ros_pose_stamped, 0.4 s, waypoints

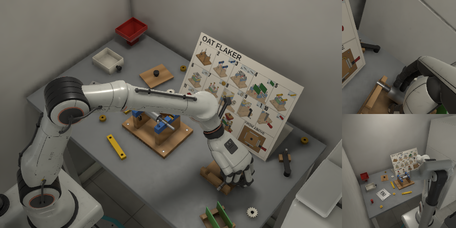R 544 -380 886, 0 0 -100, -2 -100 0, 44, tips 21 33 177, 34 99 179, 9 99 178, -14 57 94, -30 56 85. Base. Camera -110 -724 2101, 45 43 -78, 67 -74 -2
pose: {position: {x: 0.5438, y: -0.3803, z: 0.8861}, orientation: {x: 1.000, y: -0.010, z: -0.001, w: 0.000}}
gripper: {position: 0.0440}
thumb: {thumb_x: 0.0212, thumb_y: 0.0335, thumb_z: 0.1769}
index: {index_x: 0.0337, index_y: 0.0987, index_z: 0.1785}
middle: {middle_x: 0.0086, middle_y: 0.0989, middle_z: 0.1779}
ring: {ring_x: -0.0140, ring_y: 0.0572, ring_z: 0.0936}
little: {little_x: -0.0305, little_y: 0.0557, little_z: 0.0848}
base: {forward: 0.0000, left: 0.0000, turn_left: 0.000}

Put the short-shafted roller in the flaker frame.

pose: {position: {x: 0.5432, y: -0.3806, z: 0.8862}, orientation: {x: 1.000, y: -0.009, z: -0.001, w: 0.001}}
gripper: {position: 0.0305}
thumb: {thumb_x: 0.0213, thumb_y: 0.0406, thumb_z: 0.1769}
index: {index_x: 0.0337, index_y: 0.0902, index_z: 0.1786}
middle: {middle_x: 0.0086, middle_y: 0.0929, middle_z: 0.1779}
ring: {ring_x: -0.0141, ring_y: 0.0571, ring_z: 0.0935}
little: {little_x: -0.0302, little_y: 0.0557, little_z: 0.0849}
base: {forward: 0.0000, left: 0.0002, turn_left: 0.000}
